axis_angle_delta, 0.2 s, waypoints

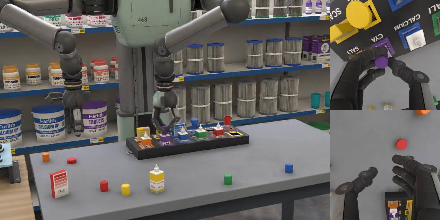R 285 -361 137, 1 0 -100, -100 0 -1, 28, tips 0 -24 145, 23 22 147, 0 22 146, -23 22 146. L 267 -26 97, 0 -1 -100, 51 86 -1, 17, tips 0 12 143, 23 -4 143, 0 -23 148, -23 -5 143. Base. Camera 1869 -569 608, -92 31 -25, 33 94 -3

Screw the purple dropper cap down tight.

right position: 0.0 0.0 0.0; thumb: 0.0 0.0 0.0; index: 0.0 0.0 0.0; ring: 0.0 0.0 0.0
left position: 0.1 0.0 -0.1; rotation: 0.00 0.00 -1.00 29.5; gripper: 0.2; thumb: 0.0 -0.7 -0.3; index: 0.0 -0.4 0.1; middle: 0.0 1.6 -0.5; ring: 0.0 -0.4 0.1
base: 0.0 0.0 0.0
